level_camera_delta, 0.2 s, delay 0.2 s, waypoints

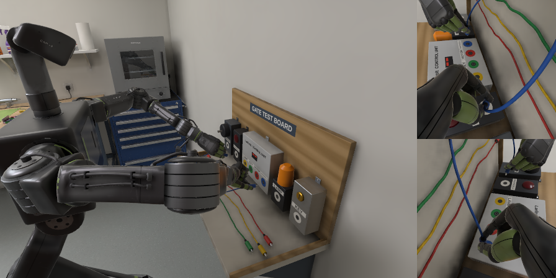R 128 515 683, 76 64 13, -18 1 98, 0, tips 14 36 124, 16 59 126, 6 45 63, -10 43 56, -22 41 51. L 45 514 917, 67 65 36, -47 -1 88, 0, tips -2 -43 119, 18 -51 124, 6 -45 62, -10 -43 56, -22 -42 51. Base. Camera 585, -2 42 91, 100 4 0

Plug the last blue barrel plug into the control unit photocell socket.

R514500507500484500499t504526489i505474488m500500500r500500500l500500500 L516499504500517500500t518493500i501508497m500500501r500499499l501501500 B500500500
